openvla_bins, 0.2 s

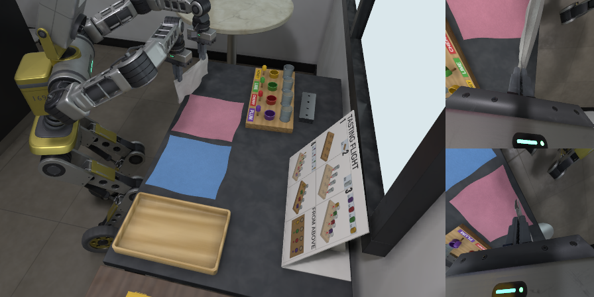R -172 -276 1229, -1 68 73, -88 -36 31, 2. L -86 -392 1338, -1 69 73, -88 -36 32, 2. Base. Camera 1665, 1 -68 -73

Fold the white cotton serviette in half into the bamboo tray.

128 128 128 128 128 128 4 128 128 128 128 128 128 2 128 128 107
